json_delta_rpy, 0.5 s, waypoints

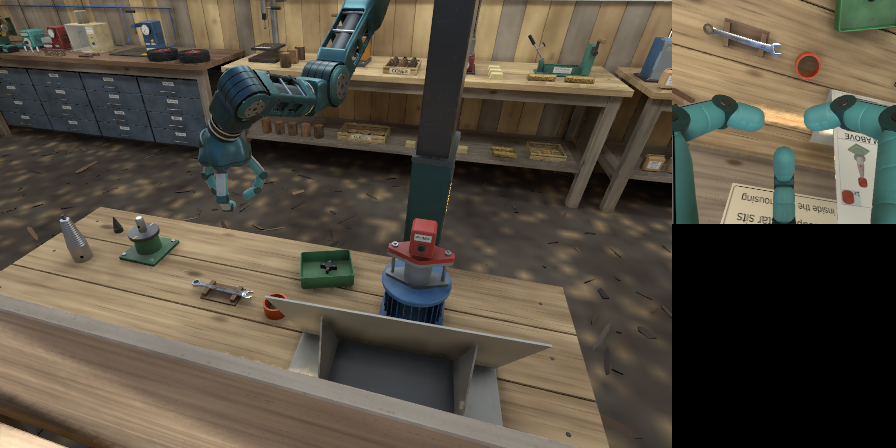R 230 516 298, 0 -1 -100, -98 18 0, 36, tips 0 -26 136, 23 13 137, -22 13 136. Base. Camera -195 1066 692, 29 -78 -56, -94 -34 -1

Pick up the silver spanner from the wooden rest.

{"arm": {"position": {"x": 0.6, "y": -0.1, "z": 0.0}, "rotation": {"roll": 0.0, "pitch": 0.1, "yaw": 0.0}, "thumb": {"thumb_x": 0.0, "thumb_y": -0.5, "thumb_z": 0.6}, "index": {"index_x": 0.1, "index_y": 0.0, "index_z": -0.1}, "middle": {"middle_x": 0.0, "middle_y": 0.2, "middle_z": -0.1}}, "base": {"forward": 129.8, "left": 0.0, "turn_left": 0.0}}
